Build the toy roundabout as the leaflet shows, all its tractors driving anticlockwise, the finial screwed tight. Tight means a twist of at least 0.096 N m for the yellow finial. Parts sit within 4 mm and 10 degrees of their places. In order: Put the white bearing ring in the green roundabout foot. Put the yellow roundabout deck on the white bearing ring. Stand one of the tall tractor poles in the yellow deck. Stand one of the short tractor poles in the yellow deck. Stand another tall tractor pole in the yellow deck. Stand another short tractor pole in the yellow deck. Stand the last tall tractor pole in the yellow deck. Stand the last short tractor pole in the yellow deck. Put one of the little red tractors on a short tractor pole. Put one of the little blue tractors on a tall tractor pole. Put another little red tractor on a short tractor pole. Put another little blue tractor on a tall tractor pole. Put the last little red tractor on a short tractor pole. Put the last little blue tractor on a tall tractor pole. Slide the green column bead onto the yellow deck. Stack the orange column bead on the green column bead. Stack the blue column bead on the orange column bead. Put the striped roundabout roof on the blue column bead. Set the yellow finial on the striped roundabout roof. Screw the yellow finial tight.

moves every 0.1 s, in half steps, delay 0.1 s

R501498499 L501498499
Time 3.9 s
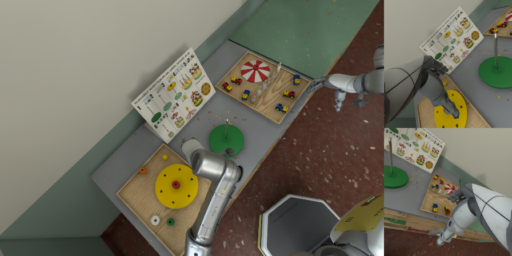C563 R606685366500600500445500583104t509490633i525612635m507613635r489613631e694658383 L480693317500600500555500417104t509510633i525388635m507387635r489387631e479691222

R501496499 L501494499
R501486499e500490500 L501486499e500490503
R503474497e500478500 L503474497e500476503
R503462497e499468501 L503462497e502466504
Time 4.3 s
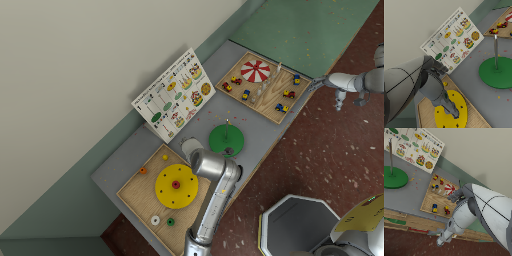C563 R606683366500600500445500583104t509490633i525612635m507613635r489613631e694657383 L480691317500600500555500417104t509510633i525388635m506387635r489387631e479690223

R503454497e499460501 L504452498e500458506
R503448500e499456501 L503446500e499452507
R503450500e499456501 L501448499e500454506
R501452499e499456501 L501450499e499456504
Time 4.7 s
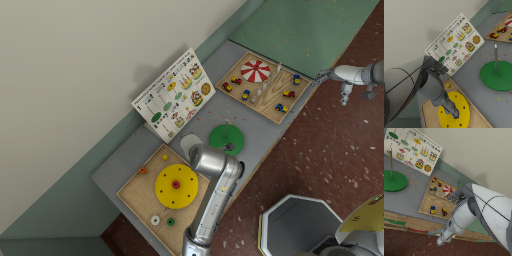C563 R606671366500600500445500583104t509490633i525612635m507613635r489613631e694646383 L480680317500600500555500417104t509510633i525388635m507387635r489387631e478679223

R501458499e499460501 L501458499e500460503
R501456499e499460501 L501456499e500458503
R503454497e499458501 L503454497e500458503
R503454497e500458500 L503454497e500458503
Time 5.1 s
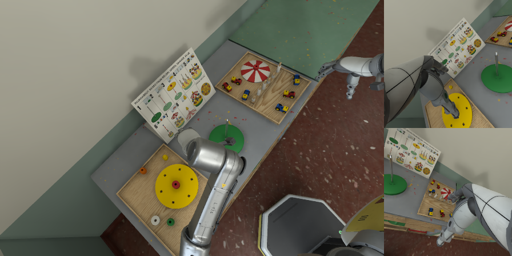C563 R606662366500600500445500583104t509490633i525612635m507613635r489613631e694636383 L480670317500600500555500417104t509510633i525388635m506387635r489387631e478669223

R503456497e499460501 L501456499e499460504
R501460499e499464501 L501460499e502462504
R501458499e499462501 L501458499e502462504
R501454499e500458500 L503454500e500456503
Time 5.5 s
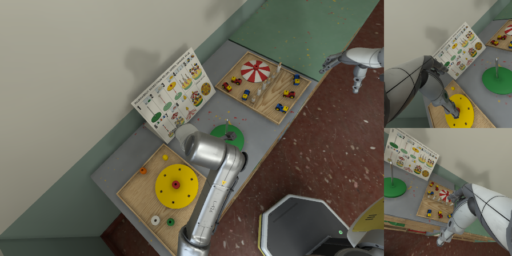C563 R606653366500600500445500583104t509490633i525612635m507613635r489613631e694627383 L480661317500600500555500417104t509510633i525388635m507387635r489387631e479660223

R503456497e500460500 L504454498e499458504
R503462497e500466500 L503462497e500466503
R501466499e499470501 L501466499e502470504
R501466499e499468501 L501466499e501468501
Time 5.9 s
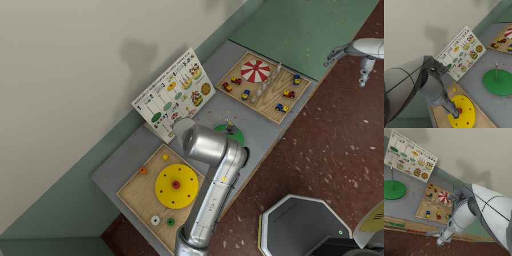C563 R606645366500600500445500583104t509490633i525612635m507613635r489613631e694619383 L480653317500600500555500417104t509510633i525388635m506387635r489387631e478652223

R503472500e501470501 L501472499e503470500
R504484498e501482501 L503482497e501482501
R503494497 Le500494503
hold
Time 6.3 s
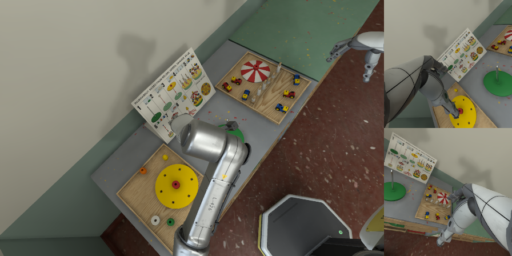C563 R606641366500600500444500583104t509490633i525612635m507613635r489613631e694615383 L480649317500600500555500417104t509510633i525388635m507387635r489387631e479648222

hold
hold
hold
B502500504
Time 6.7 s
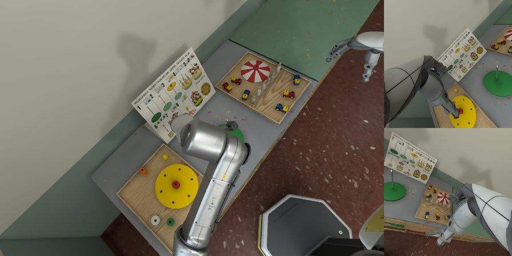C563 R606641366500600500445500583104t509490633i525612635m507613635r489613631e694615383 L480649317500600500555500417104t509510633i525388635m506387635r489387631e479648222

B510498516
B522496533
B532496549
B538496558
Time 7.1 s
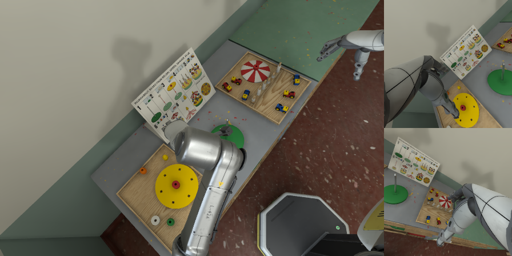C563 R592641370500600500437500578104t509490633i525612635m507613635r489613631e677615395 L471649310500600500563500422104t509510633i525388635m507387635r489387631e477648216

B539495560
B537495556
B529496545
B517498528
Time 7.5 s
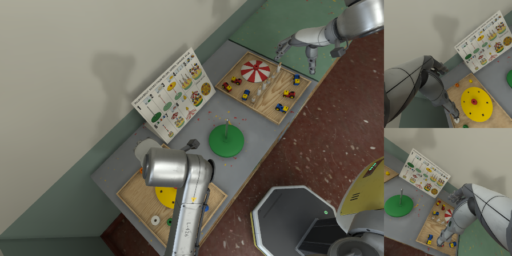C563 R562641376501600500426501567104t509490633i525612635m507613635r489613631e645615414 L452650297500600500574500433104t509510633i525388635m506387635r489387631e476647204

hold
hold
hold
hold
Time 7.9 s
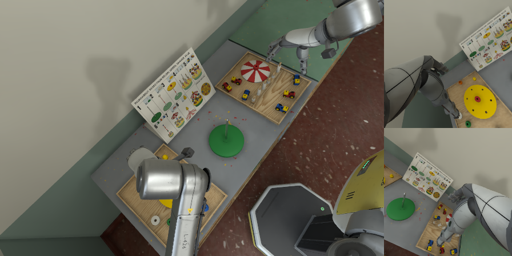C563 R561640375500600500424500565104t509490633i525612635m507613635r489613631e641614415 L453649293500600500576500435104t509510633i525388635m507387635r489387631e476647202

hold
hold
hold
hold
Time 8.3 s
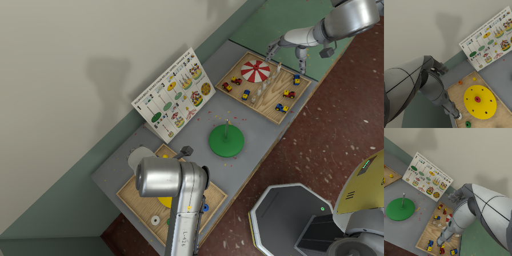C563 R560641376500600500424500565104t509490633i525612635m507613635r489613631e641615415 L451650294500600500576500435104t509510633i525388635m507387635r489387631e476648203

hold
hold
hold
R502502496497500499500
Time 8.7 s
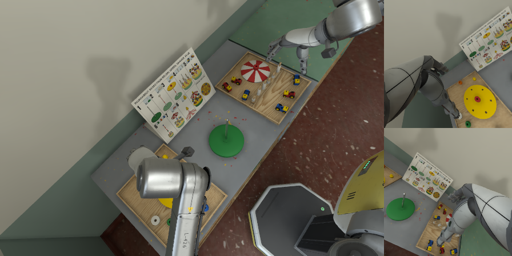C563 R560641375500600500424500565104t509490633i525612635m507613635r489613631e641615415 L452649294500600500576500435104t509510633i525388635m506387635r489387631e476648203

R504506488490500499500
R507510477483502499500
R508514467474504500500e503514501
R509518457466504498500e507520503
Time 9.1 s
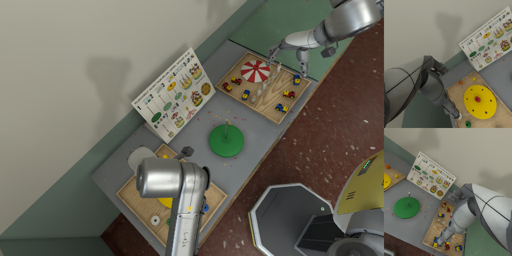C563 R561643372501600491425507566104t509490633i525612635m507613635r489613631e641616415 L452649294500600500576500435104t509510633i525388635m507387635r489387631e476648203

R513518448457506496500e508522502
R515514440447508495500e510530501
R515506432438512491500e508538502
R516496427432518488500e508540502
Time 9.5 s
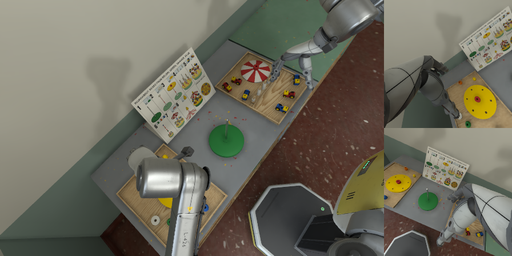C563 R563646356504588453431537562104t509490633i525612635m507613635r489613631e643623416 L452649294500600500576500435104t509510633i525388635m507387635r489387631e476648203

R517484424424522483500e513540502
R516470427416526478500e519548500
R513452436409530474500e520552497
R505434450404536465500e521552496
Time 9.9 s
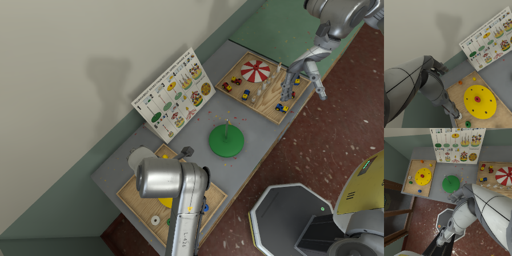C563 R566638339501546411450577539104t509490633i525612635m507613635r489613631e646631416 L452649294500600500576500435104t509510633i525388635m507387635r489387631e476648203

R496420470397538458500e525554494
R485410495393540451500
R473406526389540441500
R462410561385540434500e532562487
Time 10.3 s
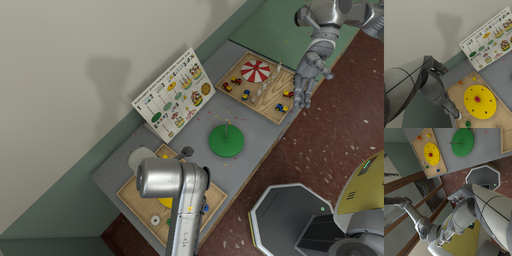C563 R562617337476476406488597478104t509490633i525612635m506613635r489613631e652642415 L452649294500600500576500435104t509510633i525388635m506387635r489387631e476647203

R451426596379538429500e537562484
R444448628375534422500e538562482
R442480655374528420500e534562479
R445516674368524419500e539560476
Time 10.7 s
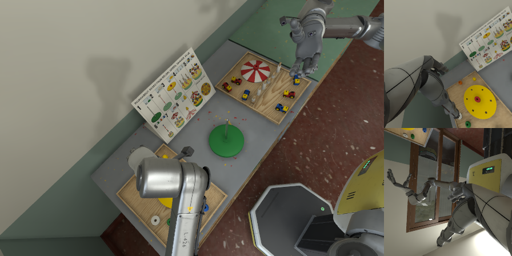C563 R550604360435442451516552416104t509490633i525612635m506613635r489613631e658650412 L452649294500600500576500435104t509510633i525388635m507387635r489387631e476648203

R451556685364518419500e540560473
R461592686364514423500e543556471
R475622677367514431500e541550471
R486640658373514437500e537542473
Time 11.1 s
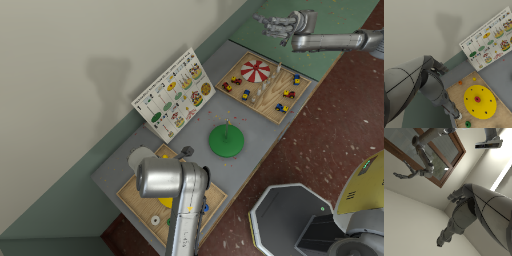C563 R538619402404474506508451413104t509490633i525612635m506613635r489613631e667660408 L452649294500600500576500435104t509510633i525388635m506387635r489387631e476648203

R493644631386514443500e529532478
R497640603400516448500e521520485
R498628574417514452500e514510492
R498614543433510452500e507504496
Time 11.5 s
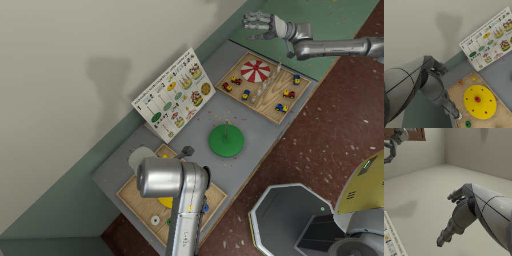C563 R536655430406530514467407481104t509490633i525612635m506613635r489613631e675665404 L452649294500600500576500435104t509510633i525388635m507387635r489387631e476648203

R500600516446504451500e501496502
R506592494455496450500e500488504
R515590479461490451500e500488504
R532590471463488450500e502490503
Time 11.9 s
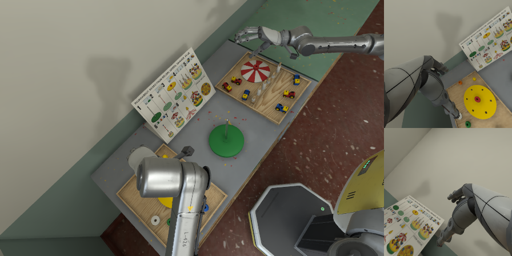C563 R536674430420560499440420508104t509490633i525612635m506613635r489613631e676663404 L452649294500600500576500435104t509510633i525388635m507387635r489387631e476648203

R546592467459486452500
R555588464457488456500
R561580462459488459500
R564570466461490463500
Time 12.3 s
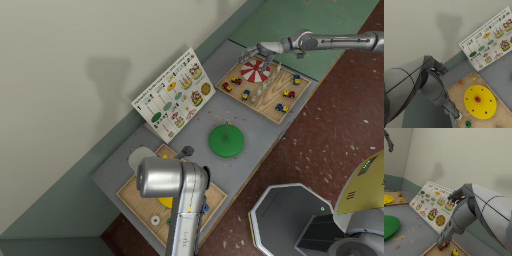C563 R547695422445578471416449521104t509490633i525612635m506613635r489613631e678661404 L452649294500600500576500435104t509510633i525388635m507387635r489387631e476648203

R560556468464492468500
R553544472468494475500
R545534477474496481500
R533522482482498485500
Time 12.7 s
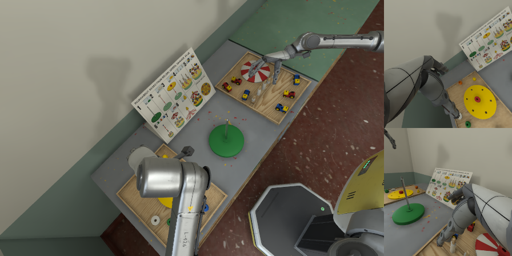C563 R561708414465577446407476527104t509490633i525612635m506613635r489613631e682660402 L452649294500600500576500435104t509510633i525388635m507387635r489387631e476648203

R522512486488498488500
R512506493494498494500
hold
hold
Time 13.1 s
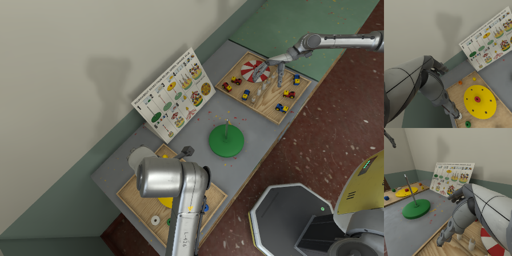C563 R564710412470575442405483527104t509490633i525612635m506613635r489613631e683660402 L452649294500600500576500435104t509510633i525388635m507387635r489387631e476648203

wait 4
R501496497
R502496496
hold
hold
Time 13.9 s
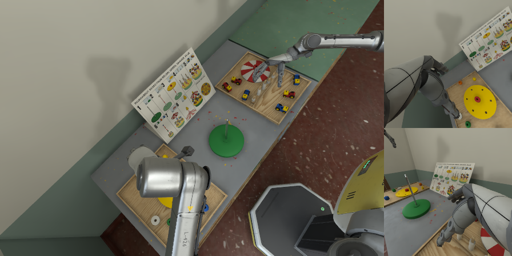C563 R564710412470576442405483527104t509490633i525612635m506613635r489613631e683659402 L452649294500600500576500435104t509510633i525388635m506387635r489387631e476648203

hold
Lm500501500
Li498500500m499513501r500507501
Li495500500m498546486r499535497
Li493500500m499557464r500565471
Li494500500m501547451r500558448
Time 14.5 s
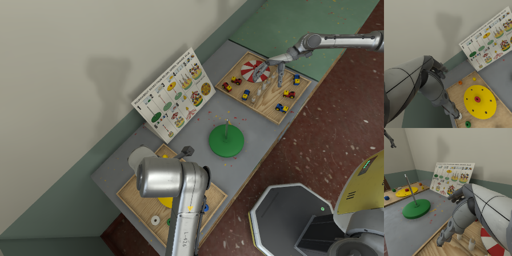C563 R564710412470576442405483527104t509490633i525612635m506613635r489613631e683659402 L452649294500600500576500435084t509510633i520388635m505432621r487426626e476648203

Li496500500m502521463r503531446
Lm501506483
Lm501502492r500499490
Lm500500495r500500497
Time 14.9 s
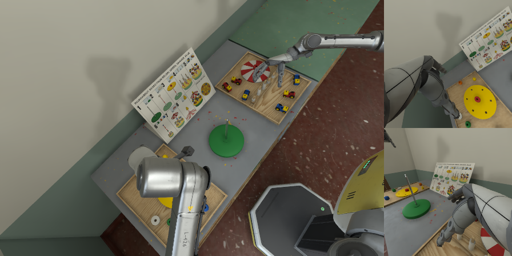C563 R564710412470576442405483527104t509490633i525612635m506613635r489613631e683659402 L452649294500600500576500435073t509510633i516389635m507453584r489456573e476648203

Rm500499500
Ri498500500m499487501r500493501
Ri495500500m499454486r499465497
Ri493500500m499443464r499435471
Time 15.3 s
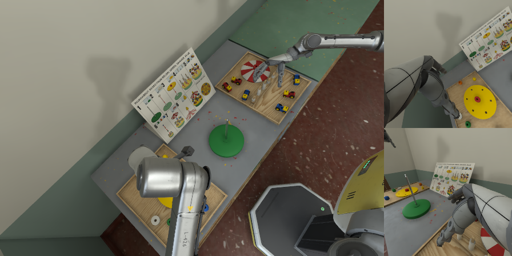C563 R564710412470576442405483527102t509490633i524612635m506605636r489609632e683659402 L452649294500600500576500435073t509510633i516390635m507453580r489456572e476648203

Ri494500499m501453451r500442448
Rm501479463r500469446
Rm501494484r501493472
Rm501498492
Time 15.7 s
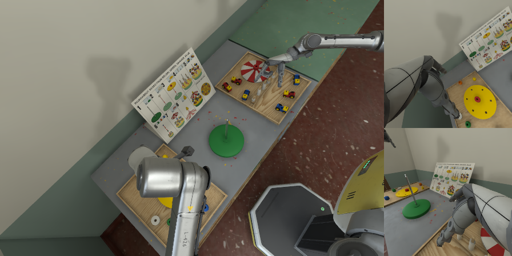C563 R564710412470576442405483527072t509490633i517608636m506548585r489543576e683659402 L452649294500600500576500435073t509510633i516390635m507453580r489456572e476648203

Rr501500496
Rt501505501i499500500m500500496 L500504496t501495501i500503501
Rt501508501i499496500 L495518489503502498500t501492501i500506501
Rt502511501i500493500 L489540481505504497500t502489500i500509500
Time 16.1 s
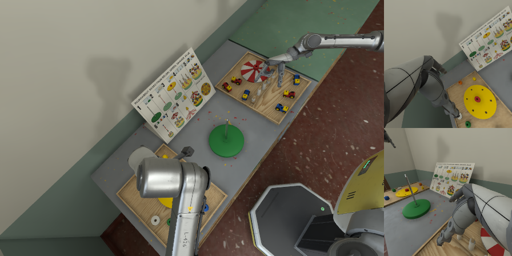C563 R564710412470575442405483527066t509495634i516606636m507547581r489543572e683659402 L451651294501600501575500434067t509505634i516393636m507453580r489456572e477649201

Rt502511500i500491500 L480566470507504493500t502489500i500510500
Rt501509500i500491500 L473586463509506492500t502490500i500509500
Rt502509500i500490500 L468596459511506491500t502491500i500510500
Rt502509500i500491500 L470596458511506491500t501495500i500503500
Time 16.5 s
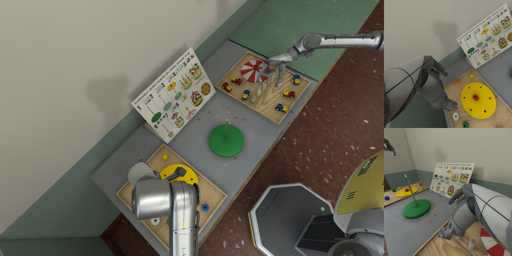C563 R564710412470575442405483527050t511506634i516596636m507547581r489543572e683659402 L447666288506600506573500431050t511494634i516404636m507453580r489456572e482656193

Rt502510500i500491500 L471596459510506489500t501496500i500503500
Rt502509500i500491500 L472596461510506489500t500499500
Rt500502500i500497500m500500499 L470596462511506491500t500489499i500512499m500500498r500500498
Rt500513498i501486497m500500497r500500497 L469596460511508491500t500499500i500500499m500501500r500500499
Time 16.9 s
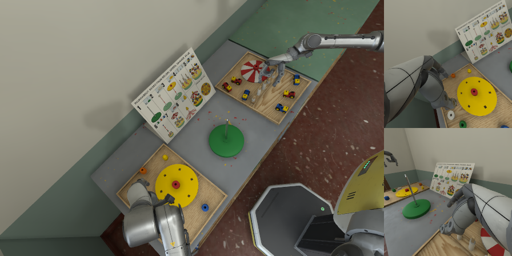C563 R564710412470576442405483527032t513517634i516584636m507547580r489543572e683659402 L440689279515598514569500427040t512488634i516411636m507453580r489456571e493670182

Rt500498500i500498500m500499500r499500500 L469596460511506491500t500499500i500501500
Rt500501500m500500501r500500501 L471596459510506489500t499504500i500496500m500500501r500500501
Ri499505501 L471596459510506489500e522538505
Rt500501500 L470596462510506489500t500501500
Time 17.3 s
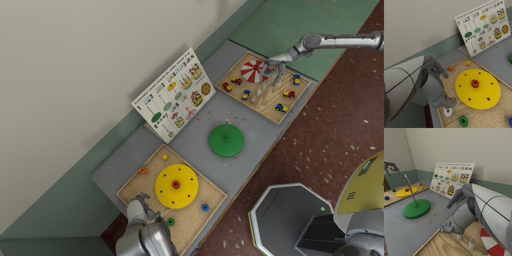C563 R564710412470576442405483527029t513519634i516582636m507547580r489543572e683659402 L433710271524595521565500424040t512488634i516411635m507453580r489456571e499677180

L470596462508506490500
L470594462508506490500
L474590465508506490500
L479580473506504494500
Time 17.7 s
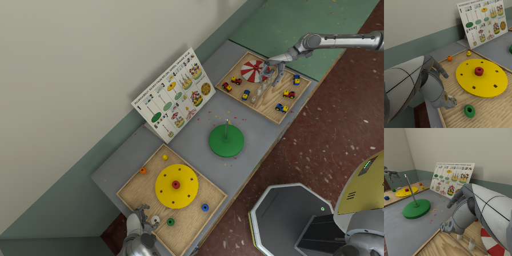C563 R564710412470576442405483527029t513520634i516582636m507547580r489543572e683659402 L428728264532591525561500421040t512488634i516410635m507453580r489456571e500682183

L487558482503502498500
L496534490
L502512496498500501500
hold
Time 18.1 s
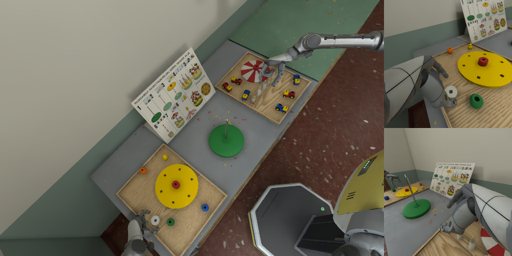C563 R564710412470576442405483527029t514520634i516582636m507547580r489543572e683659402 L425740261535590527560501420040t512488634i516410635m507453580r489456571e500686189

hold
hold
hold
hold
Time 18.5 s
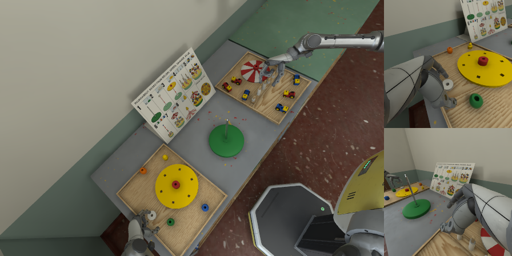C563 R564710412470576442405483527029t513520634i516582636m507547580r489543572e683659402 L425740261535590526560500420040t512488634i516410635m507453580r489456571e500686189

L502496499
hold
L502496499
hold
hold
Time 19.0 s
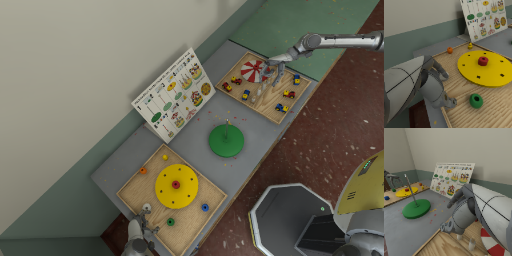C563 R564710412470576442405483527029t514520634i516582636m507547580r489543572e683659402 L425739261535590526560500420040t512488634i516410635m507453580r489456571e500685189

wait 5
L492494510
L479492527
L459488548
L447488563
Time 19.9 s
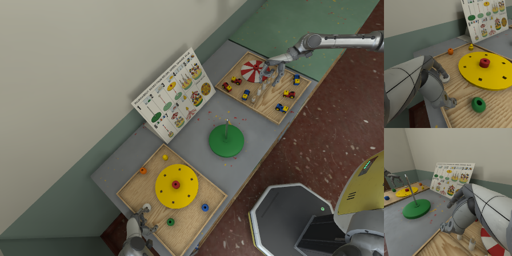C563 R564710412470576442405483527029t514520634i516582636m507547580r489543572e683659402 L422739265535590527560500420040t512488634i516410635m507453580r489456571e495684196

L456498550500500500500
L477512531
R503496498 L492508510
hold
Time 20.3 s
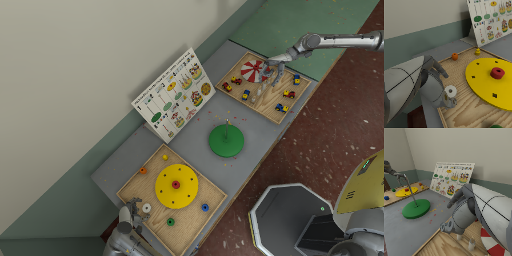C563 R564710412470576442405483527029t514520634i516582636m507547580r489543572e683659402 L413740275536589527560500420040t512488634i516410635m507453580r489456571e489682208

L502498496
hold
hold
hold
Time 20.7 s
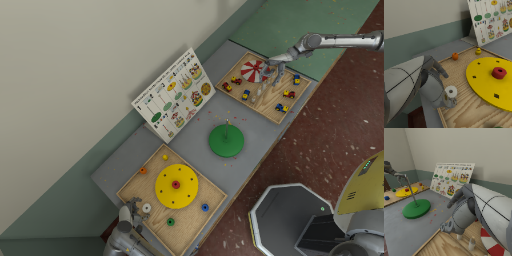C563 R564709412470576442405483527029t513520634i516582636m507547580r489543572e683659402 L413740274535590527560500420040t512488634i516410635m507453580r489456571e489682207

L502512499i500502500
L502526499t501496500i500505500
L502534499
L502530499
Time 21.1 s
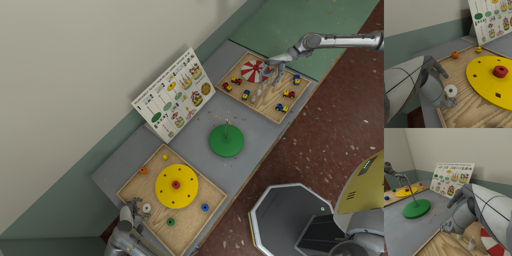C563 R564709412470576442405483527029t514520634i516582636m507547580r489543572e683659402 L413743274535590527560500420037t513486634i516414635m507453580r489456571e489683210

L503518501
Lt500499500
Lt500496500i501507500m500500499r500500499
Lt501486498i502517497m500500497r500500497
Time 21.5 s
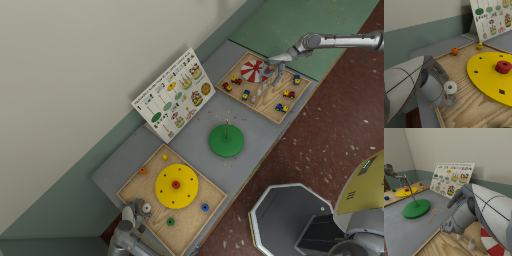C563 R564710412470576442405483527029t514520634i516582636m507547580r489543572e683659402 L413747275535590527560500420034t513484634i516415635m507453580r489456571e489684212

Lt501482497i502520496m500500496
Lt500492499i500509499r500500497
Lt500493499m500500497r500500497
Lt500492499i500508499m500500497r500500497
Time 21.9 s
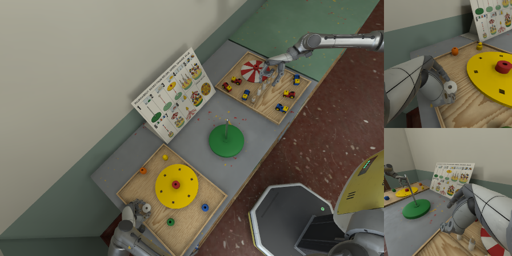C563 R564710412470576442405483527029t514520634i516582636m507547580r489543572e683659402 L413747275535590527560500420022t514477633i517426634m507453576r489456568e489684211

Lt500490499i500510498m500500497r500500497
Lt500490499i501510498m500500497r500499497
Lt500489498i501511498m500500497r500499497
Lt500489498m500500497r500499497
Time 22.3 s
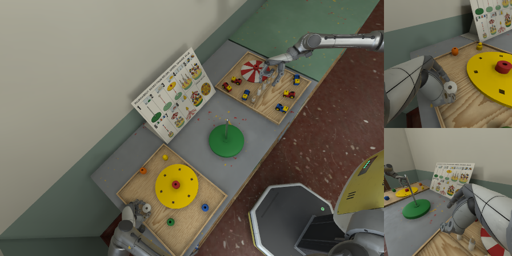C563 R564710412470576442405483527029t514520634i516582636m507547580r489543572e683659402 L413747275535590527560500420022t514477634i516426635m507453572r489456564e489684211

L503500498t500489498i501510498m500500497r500499497
Lt500489498m500499497
L502496499t500489498r500499499
L504484500t500489498r500499499
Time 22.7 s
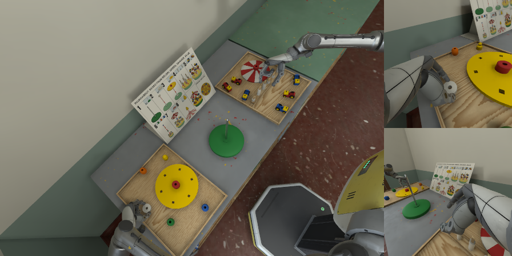C563 R564710412470576442405483527029t514520634i516582636m507547580r489543572e683659402 L413747274535590527560500420022t514477634i516426635m507452568r489455561e489684211

L510466505t500489498
L531450523t500489498
L556442541t499489498
L570442553t499489498
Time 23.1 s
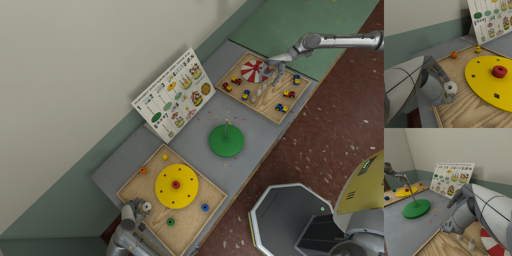C563 R564710412470576442405483527029t514520634i516582636m507547580r489543572e683659402 L418739278535590526560500420022t514477634i516426635m507452568r489454560e493685204

L576444559t499489498
L578448563t499489498
L578448563t499489498
L577448561t499489498
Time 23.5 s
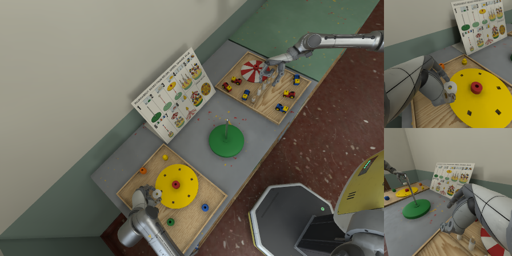C563 R564710412470575442405483527029t514520634i516582636m507547580r489543572e683659402 L433728291534590526560500420022t514477634i516426635m507452568r489454560e497688199

L577448561t499489498i502511498
L579448560t499489498
L579448560t498489498
L577448561t498489498
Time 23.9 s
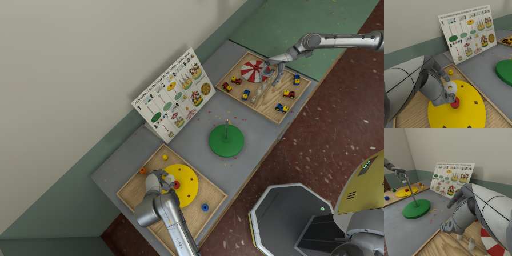C563 R564710412470576442405483527029t514520634i516582636m507547580r489543572e683659402 L450717304534590526560500420022t514477634i517426635m507452568r489454560e498691201

L577448561t498489498
L575448562t498489498
L577448561t498489498
L576446559500502500500t498489498
